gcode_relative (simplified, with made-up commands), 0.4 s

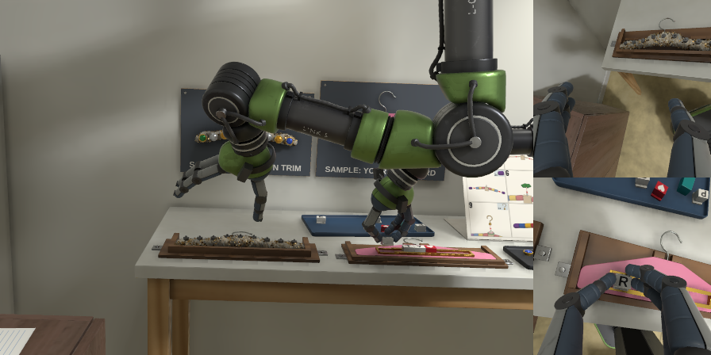R 358 -61 54, 32 -31 -89, -36 -91 19, 15, tips 0 -17 145, 12 13 145, -12 18 147. L 415 339 169, 65 -2 -76, -45 -82 -36, 126, tips 0 75 145, 12 -74 147, -12 -74 147. Base. Camera -402 922 422, 75 -63 -20, -64 -77 4

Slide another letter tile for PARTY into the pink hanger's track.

T1 G91 G1 X-0.1 Y0.9 Z-0.3 A0.4 B0.0 C0.1 S0.2
